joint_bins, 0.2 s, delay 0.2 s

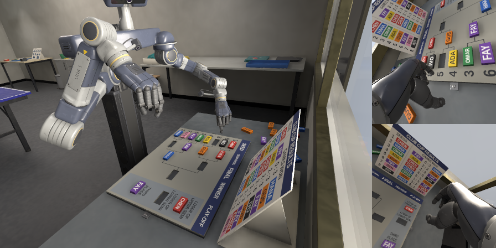R joints 71 71 -35 114 70 -114 21, 400 -350 335, 0 0 -100, 100 -1 0, 17, tips 15 24 124, 15 69 125, 7 43 74, -10 40 66, -22 39 60. L joints 72 62 -106 106 73 -50 -24, 412 163 38, -1 0 -100, -53 85 1, 45, tips 15 -6 125, 15 -88 126, 6 -43 74, -10 -40 66, -21 -39 59. Torso joints 556. Base. Camera 756 -748 546, -47 77 -44, 87 49 -7

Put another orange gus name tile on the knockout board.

128 128 128 128 128 128 128 46 128 128 128 128 128 128 128 128 128 128 128 128 128 128 128 120 130 140 107 120 131 154 119 128 128 128 128 128 128 128 128 128 128 128 128 128 128 128 128 128 128 128
